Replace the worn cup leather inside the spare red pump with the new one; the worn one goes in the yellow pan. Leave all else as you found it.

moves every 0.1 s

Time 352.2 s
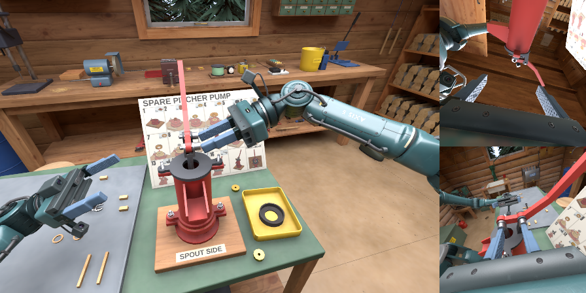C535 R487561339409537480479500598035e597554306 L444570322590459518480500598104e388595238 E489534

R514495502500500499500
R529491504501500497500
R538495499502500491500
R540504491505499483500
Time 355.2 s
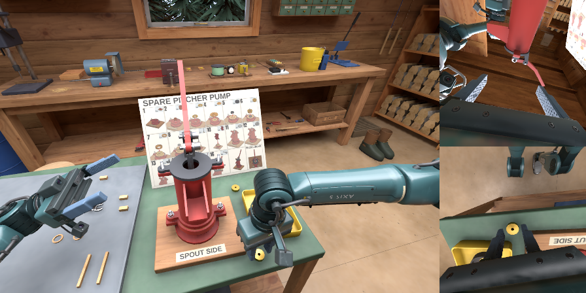C535 R522624311499600500408499461035e596558305 L444570322590459518480500598104e388595237 E489534

R500514500
R500508500
hold
hold
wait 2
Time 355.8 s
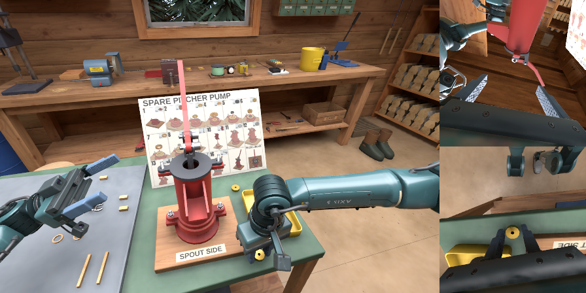C535 R522627311499600500408499461035e596560305 L444570322590459518480500598104e388595238 E489534

R500500500500500500482
hold
hold
hold
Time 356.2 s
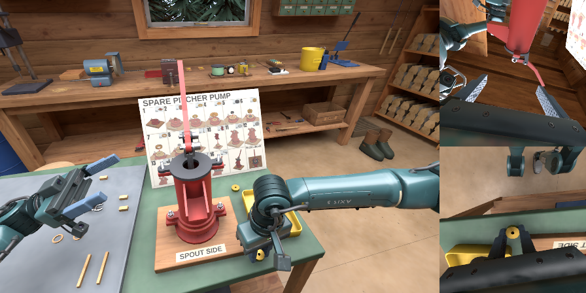C535 R522627311499600500408499461026e596560305 L444570322590459518480500598104e388595238 E489534

hold
hold
R500491500
R500476500
R500462501
